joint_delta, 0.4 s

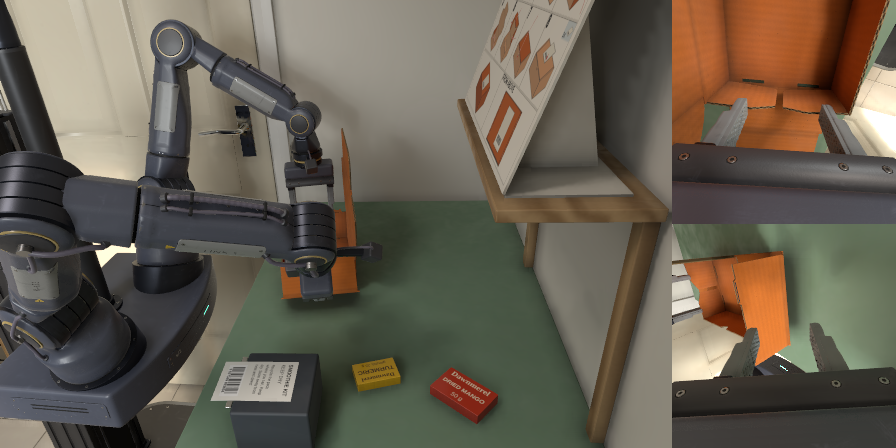R joints 15 34 30 89 6 65 -3, 470 -67 127, -14 64 -75, 16 -73 -66, 52. L joints -16 11 -23 111 -18 58 -75, 387 283 84, 0 -1 -100, -98 -22 0, 75. Torso joints 404. Base. Camera 646 -763 603, -17 87 -46, 99 16 -7

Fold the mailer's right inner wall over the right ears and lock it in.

R504570496551515394460500 L505509498510501483499501 T499 B500500500
